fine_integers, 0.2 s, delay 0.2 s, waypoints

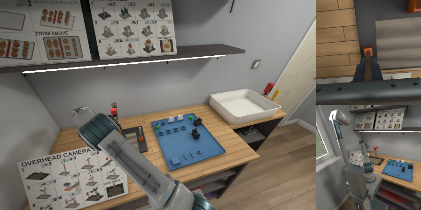R 613 368 121, 0 0 -100, -2 -100 0, 11. Base. Camera 7 124 775, 77 -24 -59, -30 -96 0
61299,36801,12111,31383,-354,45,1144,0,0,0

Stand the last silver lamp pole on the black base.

61267,36828,11055,31385,-357,45,44,48,-1,-6
